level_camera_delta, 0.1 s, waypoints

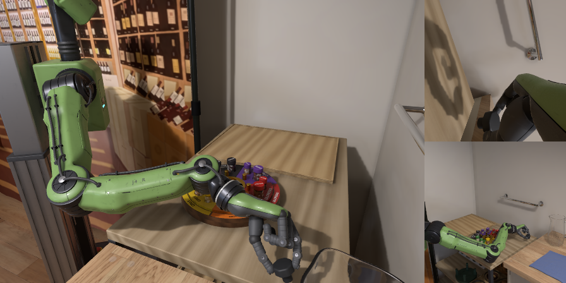R 117 385 354, 18 68 -71, 91 -39 -13, 18, tips 15 24 124, 15 69 125, 6 46 63, -10 43 56. Base. Camera 444, -1 38 92, 100 2 0

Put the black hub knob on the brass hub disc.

R500502511494482497484t500511498i501488497m500499501r500499501 B500500500
